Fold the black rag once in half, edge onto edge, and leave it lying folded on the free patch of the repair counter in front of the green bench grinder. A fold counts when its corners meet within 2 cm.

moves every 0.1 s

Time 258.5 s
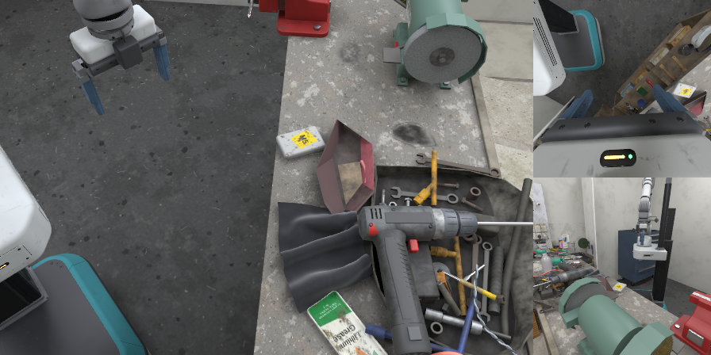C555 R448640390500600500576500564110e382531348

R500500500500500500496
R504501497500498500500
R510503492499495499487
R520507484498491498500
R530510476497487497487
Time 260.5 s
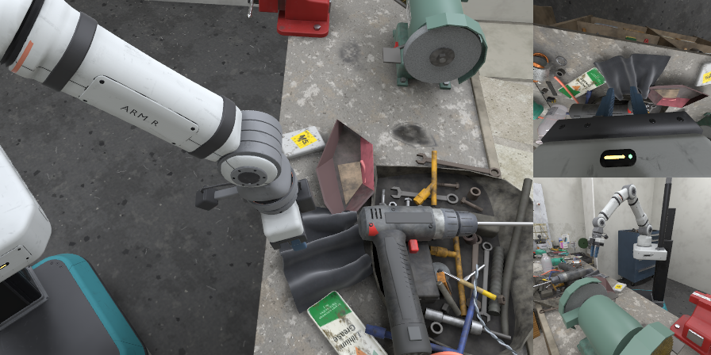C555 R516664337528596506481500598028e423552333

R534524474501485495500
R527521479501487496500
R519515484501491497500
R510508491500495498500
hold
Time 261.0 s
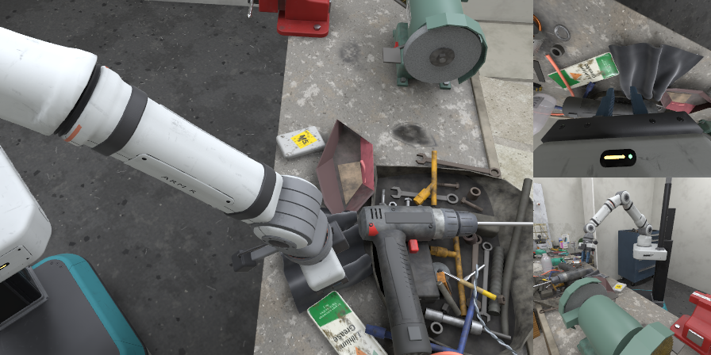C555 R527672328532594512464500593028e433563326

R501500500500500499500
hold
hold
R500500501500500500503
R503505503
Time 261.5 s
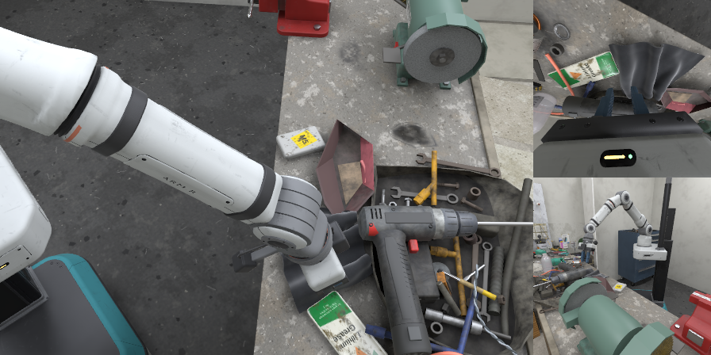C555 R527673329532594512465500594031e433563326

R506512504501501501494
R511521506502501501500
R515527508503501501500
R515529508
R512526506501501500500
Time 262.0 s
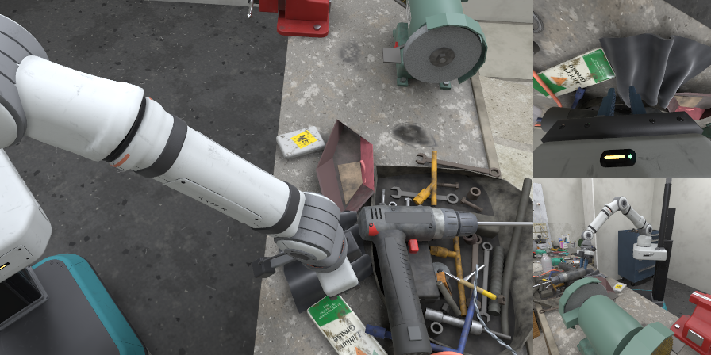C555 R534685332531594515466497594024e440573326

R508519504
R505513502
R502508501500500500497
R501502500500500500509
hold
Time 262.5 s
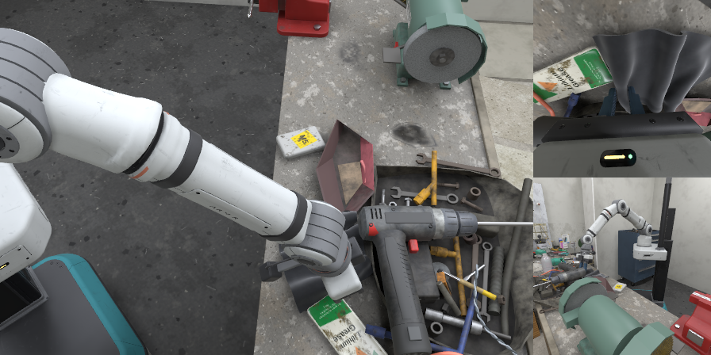C555 R536690333531594515466496594021e443579327

hold
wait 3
R500501500
R500503500
R500505500
R500505500
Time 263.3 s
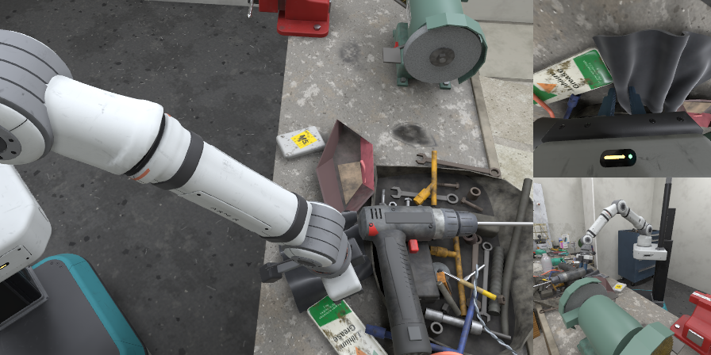C555 R536691333531594515466496594023e444579327

R499504500
R499504500
R500504500
R500505500
R500505500
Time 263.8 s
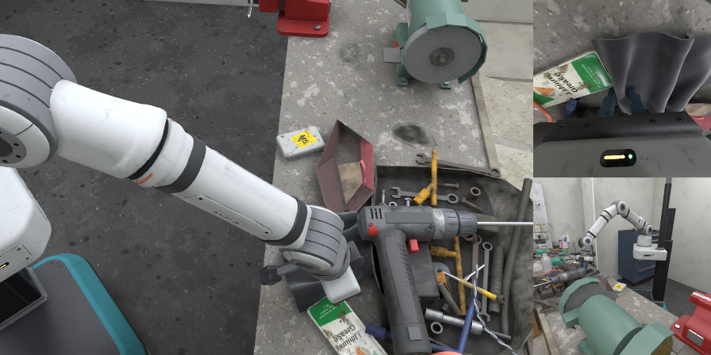C555 R535693333531594515467496594023e444580327

R500500500
hold
hold
hold
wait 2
R500500500500500500490
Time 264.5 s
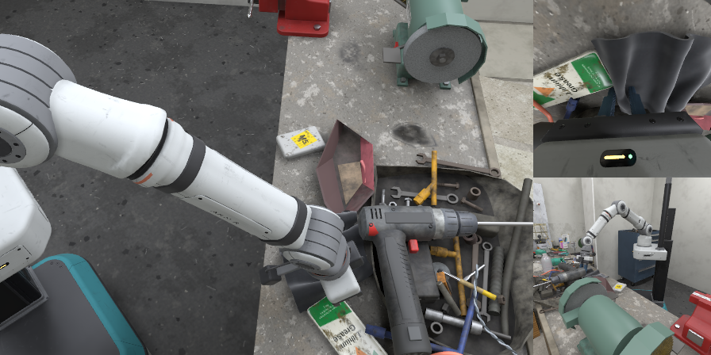C555 R535693333531594515467496594023e444580327

R500500500500500500490
R500500500500500500490
R500501500500500500493
R500501500500500500493
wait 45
R500499500
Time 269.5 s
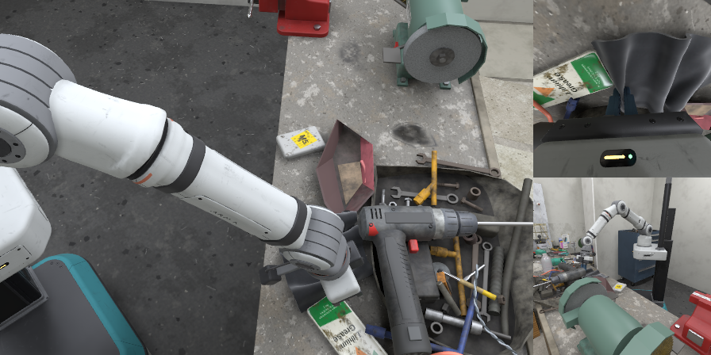C555 R535693333531594515467496594006e444580327

R499493498499500500500
R498485495498501499500
R498479487497502499490
R498477479497502499500
R500482469498502500500
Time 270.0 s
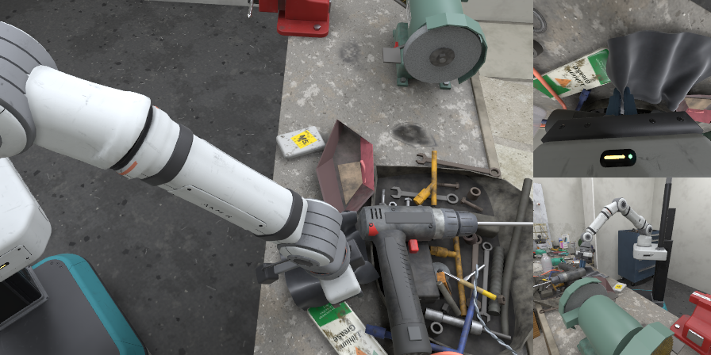C555 R535685328532594511469500595005e441575325

R501488463499503500500
R502493463500503500500
R502494466500503500500
R502495471
R503495474499502500500
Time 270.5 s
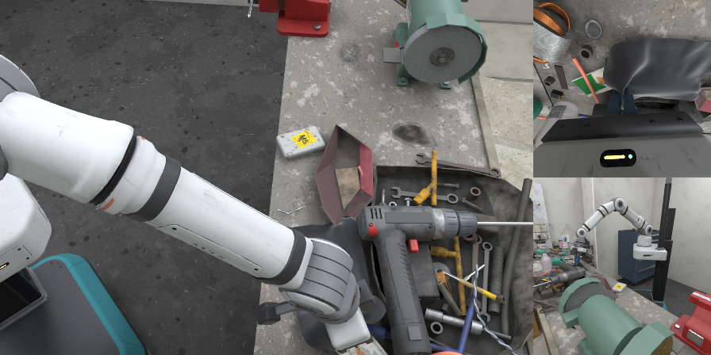C555 R536681310533594509472500596005e440574317

R502496479499502500500
R502497484500502500500
R501499491
hold
hold
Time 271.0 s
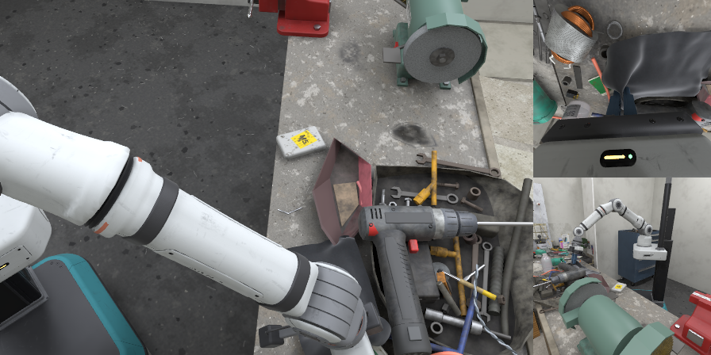C555 R537680303533594509475500597005e440576313

hold
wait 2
R500493500
R501487500
R501482500
R501480500
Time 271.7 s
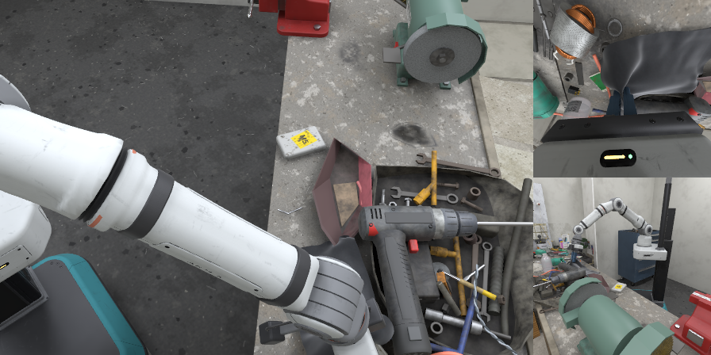C555 R537675303533594509474500597005e439574314

R501479500500501499500
R501480501
R501483501
R501487500
R501493500
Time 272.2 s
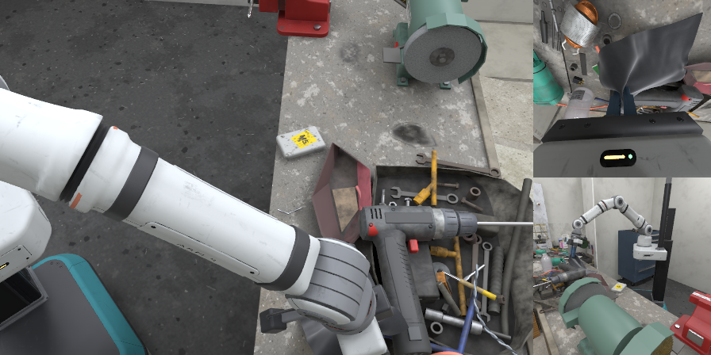C555 R538666303533594509475500597005e436569314

hold
R500499500
hold
hold
hold
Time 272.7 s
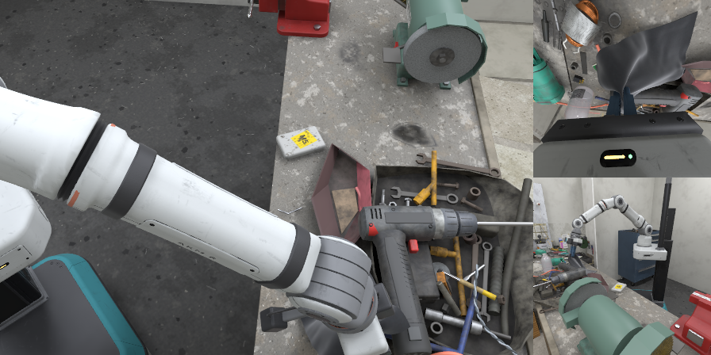C555 R538665303533594509475500597005e436569314

hold
hold
hold
R500494504501500503500
R499487509502500506500
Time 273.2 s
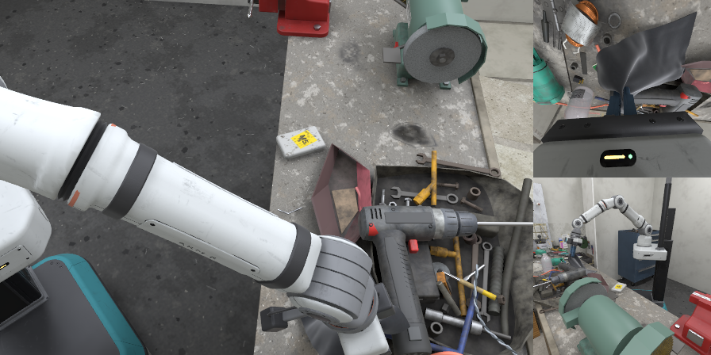C555 R538665304532594509475499597005e436569315

R499481514503499509500
R498478517504499510500
R499477517504499510500
R499478516504500509500
R499481514504500508500
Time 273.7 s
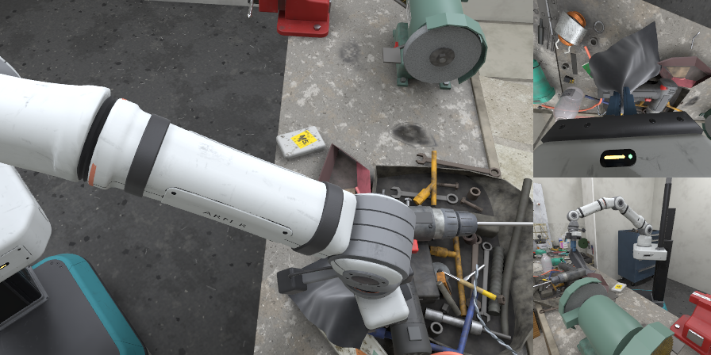C555 R537654312516598515475489596005e439572317

R498482512504499507500
R499483512504499506500
R499483512503499505500
R499485510503499505500
R499488508503500504500
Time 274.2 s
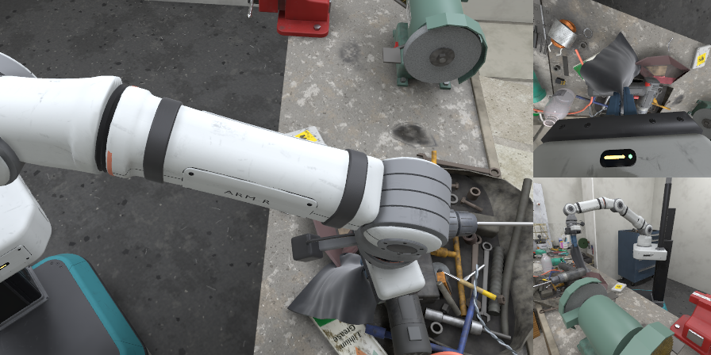C555 R536645318506598520475482595005e441577318

R500493504502500503500
R500497502
R500500501500500500500
R500500500
hold
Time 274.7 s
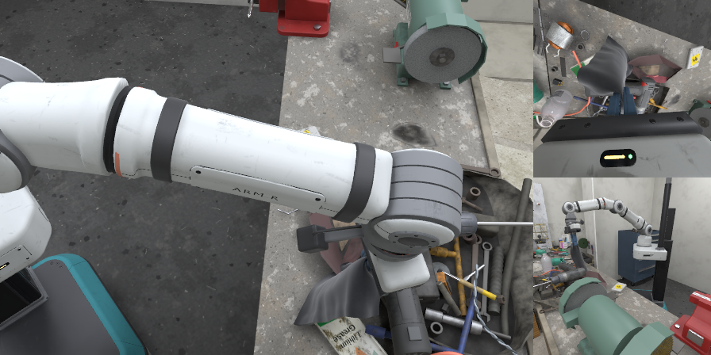C555 R536643319503598522475480595005e442578319

hold
hold
hold
hold
R499500500501500500500
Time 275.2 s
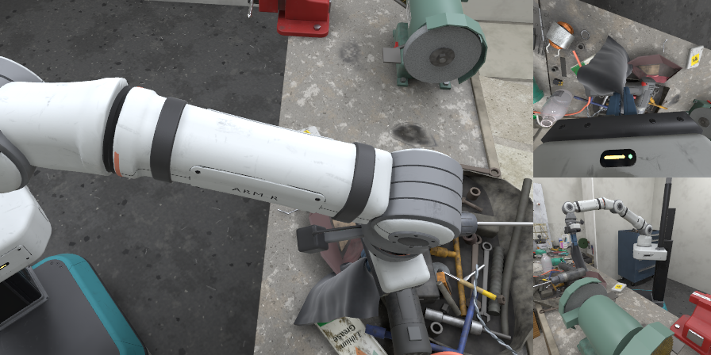C555 R536643319503598522475480595005e442578319

hold
hold
R500499500
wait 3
R500499501
R500497505500500501500
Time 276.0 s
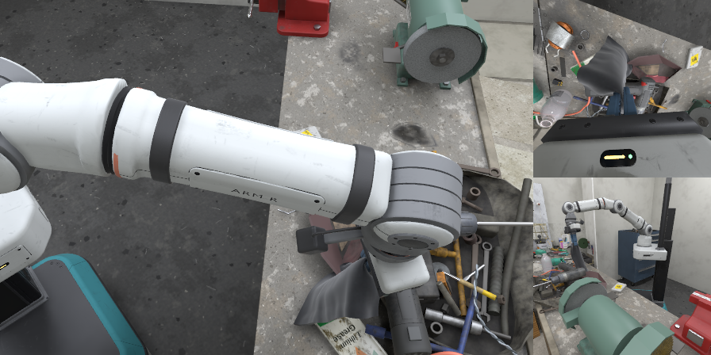C555 R536643319503597522475479595005e442578318

R499494511500500502500
R499491515500500502500
R498489516500499503500
R499487514
R499488511500500502500
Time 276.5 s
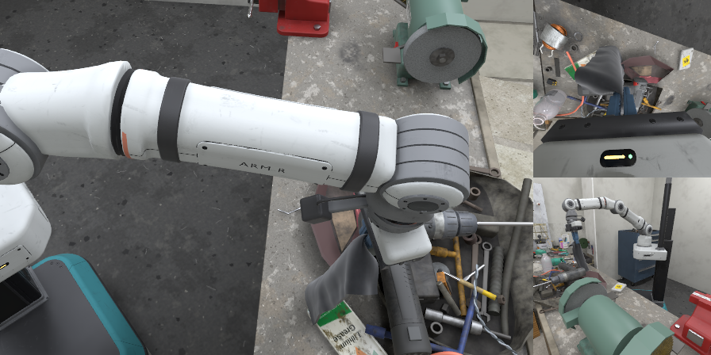C555 R536639326500598521475479595005e443580322

R499488508
R499490507501500501500
hold
hold
hold
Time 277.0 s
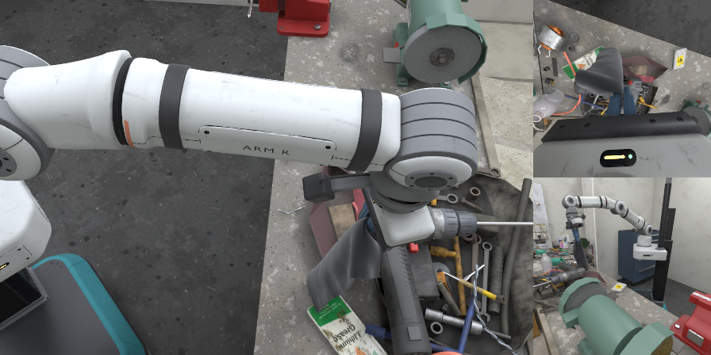C555 R536635328498598522475478594005e444580323

hold
hold
hold
hold
hold
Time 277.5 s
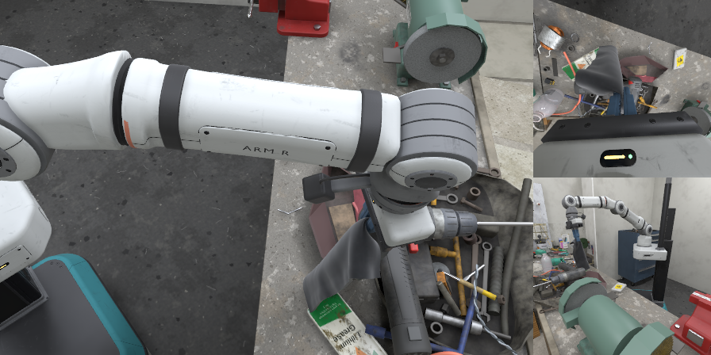C555 R535635328498598522475478594005e444580323

hold
hold
hold
hold
hold
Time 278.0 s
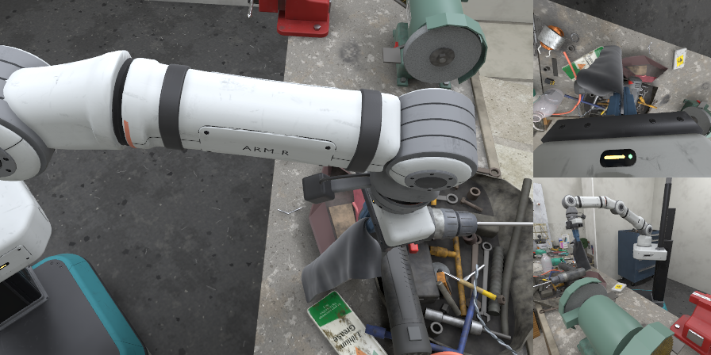C555 R535635328498598522475478594005e444580323

hold
hold
hold
hold
hold
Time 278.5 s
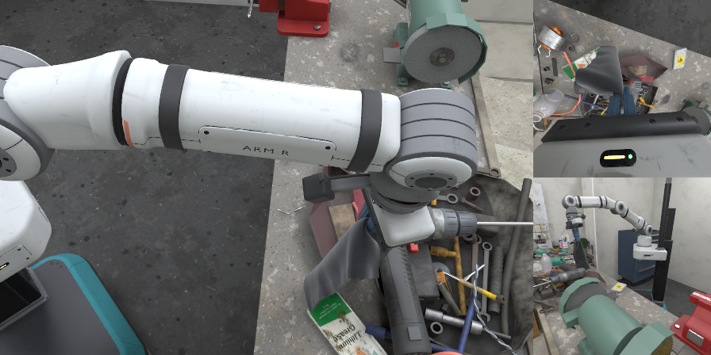C555 R535635328498598522475478594005e444580323

hold
hold
hold
hold
R500493502500501500500
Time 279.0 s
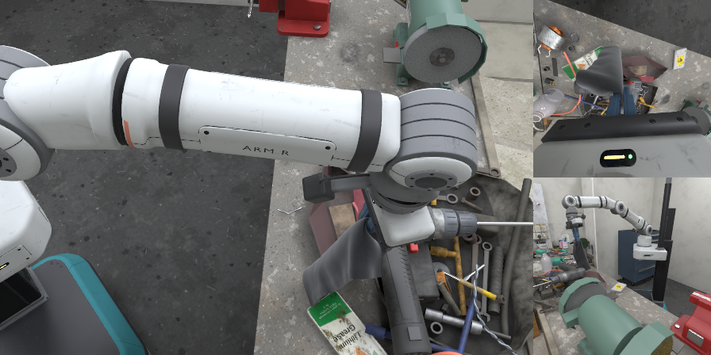C555 R535635328498598522475478594005e444580323

R499486504500502499500
R497479508500503498500
R496475511500504497500
R495475515500504497500
R494478517501505497500
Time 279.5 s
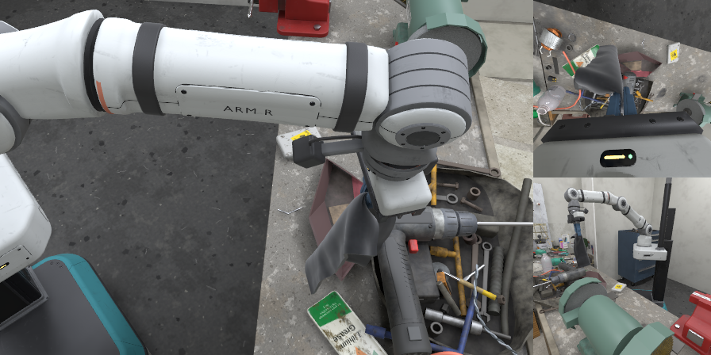C555 R534625333503598521480480596005e440572326

R494484516501504498500
R496489512501503499500
R499495506
R500498501500501500500
hold
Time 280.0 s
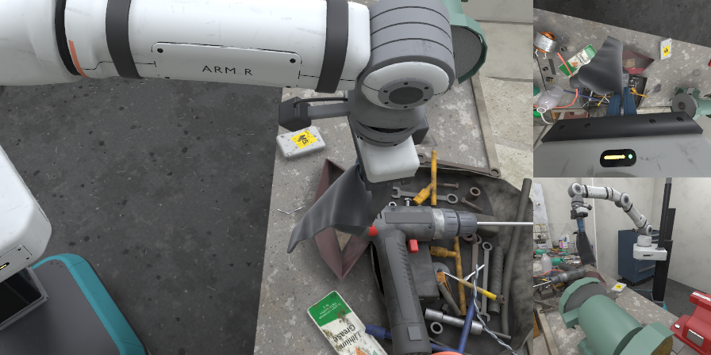C555 R533620338506597522483479596005e436567328

hold
hold
hold
hold
hold
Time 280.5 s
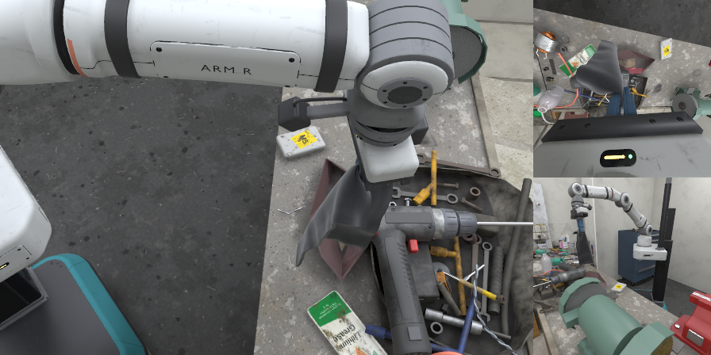C555 R532620338506597522484479596005e436567328

hold
hold
hold
hold
hold
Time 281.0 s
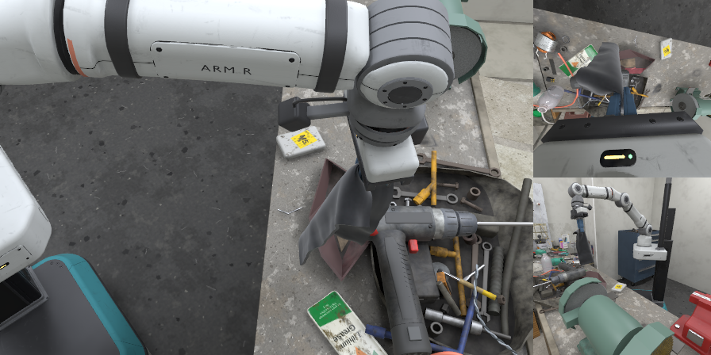C555 R532620338506597522484479596005e436567328

hold
hold
hold
hold
hold
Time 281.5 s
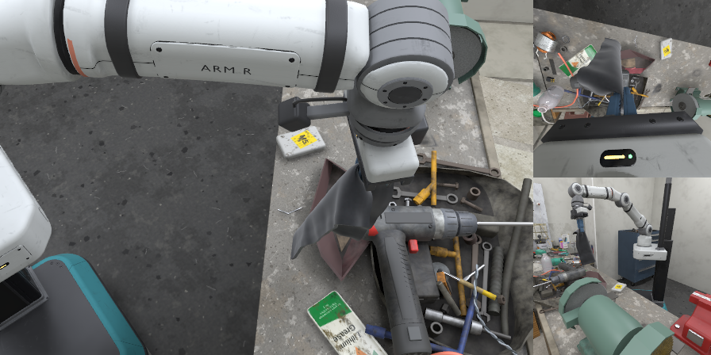C555 R532620338506597522484479596005e436567328

hold
hold
R502501510500502498500
R505501521500504495500
R508502536500507492500
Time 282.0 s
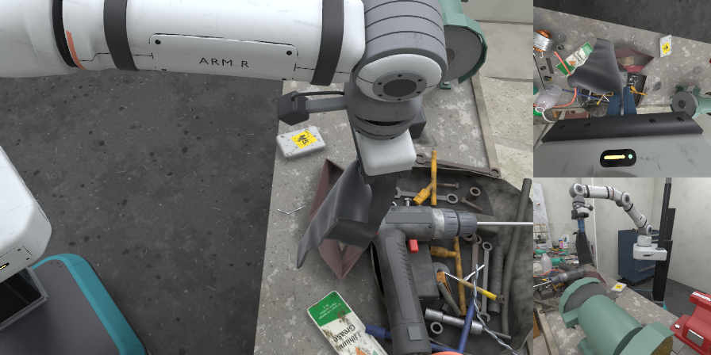C555 R533620342510597522485480597005e435565330

R510503546500509490500
R511504553499510489500
R511505555499510489500
R508506556500509490500
R505508556500506492500
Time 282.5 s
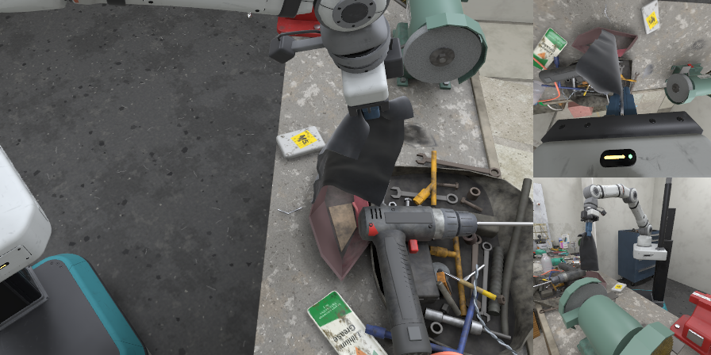C555 R538623368530594518498482598005e429559343

R502510556499504494500
R499512557
R497513556500501498500
R497515555501501498500
R497519552502501498500
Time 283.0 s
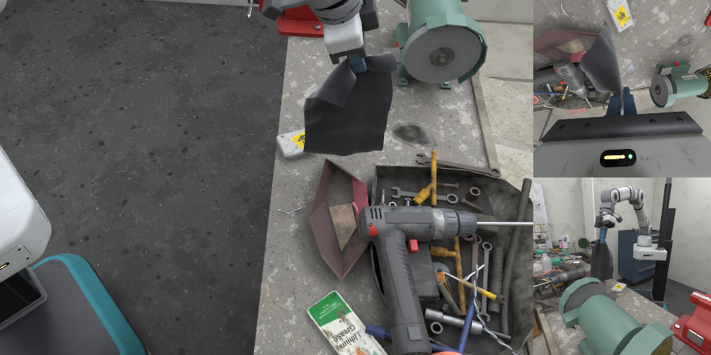C555 R538629398537592516501483599005e429564357

R498524550503500499500
R500529546504500500500
R501532543505500500500
R501532542506500499500
R501529542507500499500
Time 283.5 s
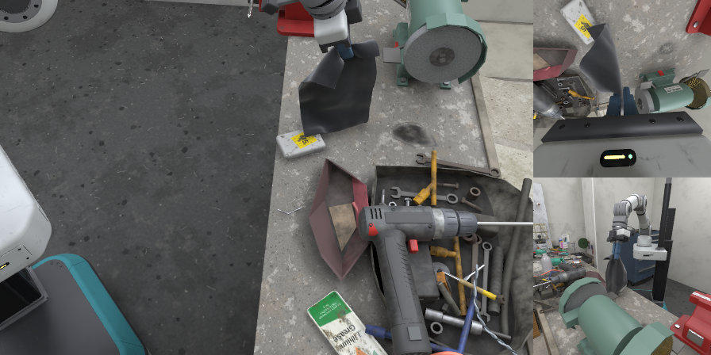C555 R538644422538590522501476597005e433575369

R500527543508500500500
R501525542508500500500
R501526541508500500500
R501527539508500499500
R501529537508500499500
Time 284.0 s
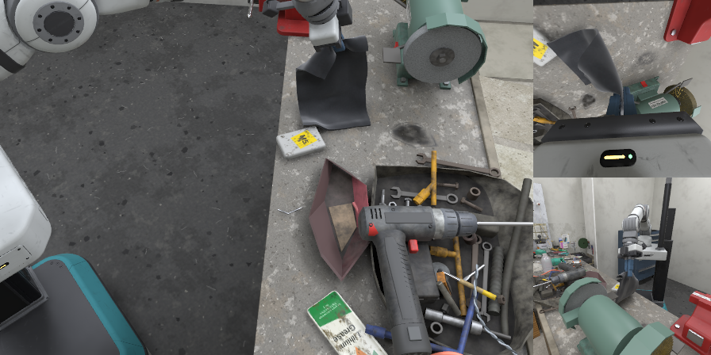C555 R538659444538586533501464593005e436590378

R501529535509500499500
R500530534510501499500
R501531532512501498500
R501530530513501497500
R501528527513502496500
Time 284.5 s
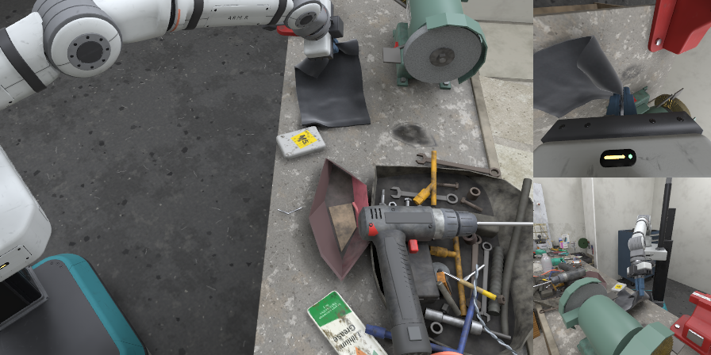C555 R538674461540578548501447585005e438606384

R501524526512503495500
R500521524511503495500
R501517520509503495500
R501514515508503496500
R500507509
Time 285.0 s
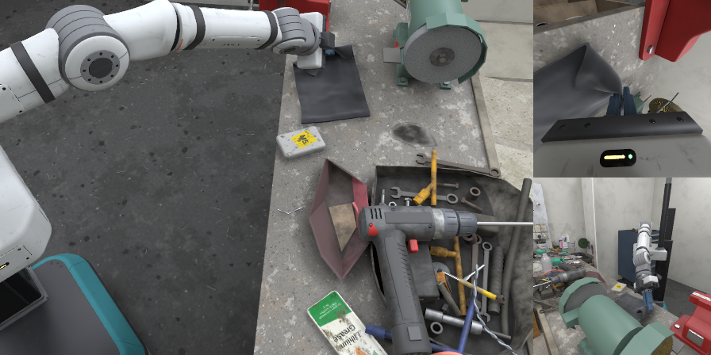C555 R538685472549565558500433574005e437616388

hold
hold
hold
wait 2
R501500500501500500540
R501500501500500500540
